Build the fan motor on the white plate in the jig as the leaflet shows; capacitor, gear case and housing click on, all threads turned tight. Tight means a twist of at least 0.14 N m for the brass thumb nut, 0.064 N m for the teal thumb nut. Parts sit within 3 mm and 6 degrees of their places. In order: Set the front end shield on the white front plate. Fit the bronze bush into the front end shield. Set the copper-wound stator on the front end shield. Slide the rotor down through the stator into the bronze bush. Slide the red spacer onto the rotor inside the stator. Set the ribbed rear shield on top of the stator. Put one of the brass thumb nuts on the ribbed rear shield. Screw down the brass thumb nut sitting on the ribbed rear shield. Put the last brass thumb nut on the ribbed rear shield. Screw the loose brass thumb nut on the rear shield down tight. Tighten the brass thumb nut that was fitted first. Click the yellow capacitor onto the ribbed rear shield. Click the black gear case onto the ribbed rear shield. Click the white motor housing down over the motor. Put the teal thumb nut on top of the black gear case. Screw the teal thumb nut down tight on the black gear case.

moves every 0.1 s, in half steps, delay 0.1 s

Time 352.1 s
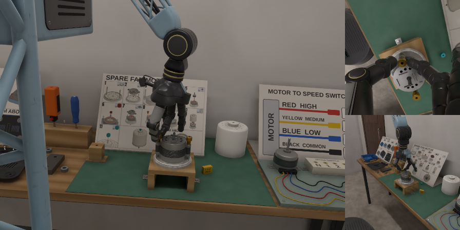C519 R499588462483598509544499590020t500477675i530604673m500520676r470599674e435433461

Rt500499501i500510493m500502501r500516490
Rt500499501i500515489r500516489
R502500499500492500500i500510493m500501501r500514490
R502500499500478500500m500501501r500511492
R501500502500468500500i500506495
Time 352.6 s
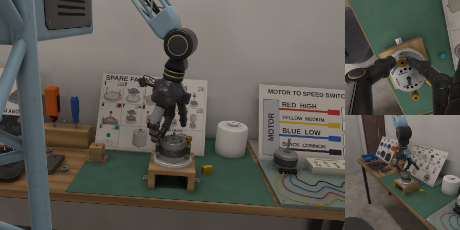C519 R499588462483598508538499593024t500475676i530617664m500522678r470621660e435433461

R500500503500464500500i500507494r500503497
R500498500500464500500
R500498500500466500500i500504496r500502498
R500500500498466501500i500502498r500504496
R498500501498464501500
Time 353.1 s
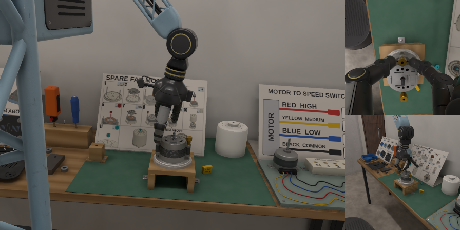C519 R499588462481598502506500600024t500475676i530624657m500523678r470621660e434435462

R500500503500464500500
R501500502500464500500
R500500500500472500500
hold
hold
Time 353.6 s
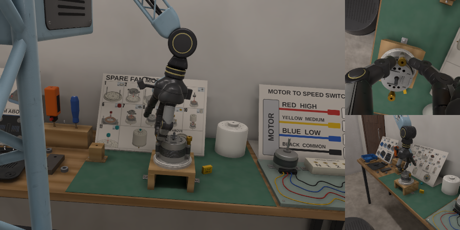C519 R499588463482598497480499598024t500475676i530625657m500523678r470622660e433435462

hold
Rt500503500m500496500r500503497
Rt500505500m500495500
Rm500495500
Rt500505500m500495500
Rt500499500m500495500
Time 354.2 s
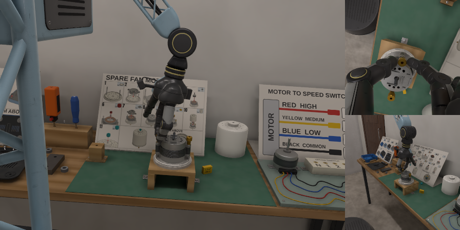C519 R499588462482598497480500598016t500479676i530625657m500518678r470621661e433435462

Rt500504498i500499501m500492497
Rt500516493i500494505m500476488r500501499
Rt500526488i500493506m500462478r500497503
Rt500529486i500492506m500459475r500493505
Ri500492506r500492506
R500498500500506500500i500492506r500492506
